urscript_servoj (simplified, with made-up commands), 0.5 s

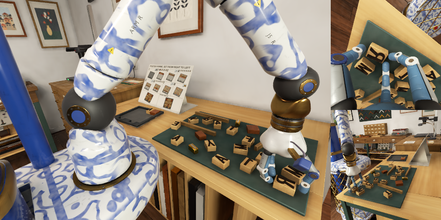R joints 45 34 1 109 0 37 -138, 378 -315 34, 1 -1 -100, -5 100 -1, 44, tips 0 -58 147, 13 8 146, -14 8 147. Torso joints 498. Base. Camera -40 -371 372, 62 70 -36, 73 -68 -7
servoj([0.7909, 0.5861, 0.0108, 1.8942, -0.0028, 0.6479, -2.4003])
rq_move(176)
set_thumb([0.000, -0.058, 0.147])
set_index([0.013, 0.008, 0.146])
set_middle([-0.014, 0.008, 0.147])
set_torso([0.498])
set_base([0.000, 0.000, 0.0000])

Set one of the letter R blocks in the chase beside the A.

rq_move(218)
set_thumb([0.000, -0.044, 0.146])
set_index([0.010, 0.006, 0.147])
set_middle([-0.011, 0.006, 0.147])
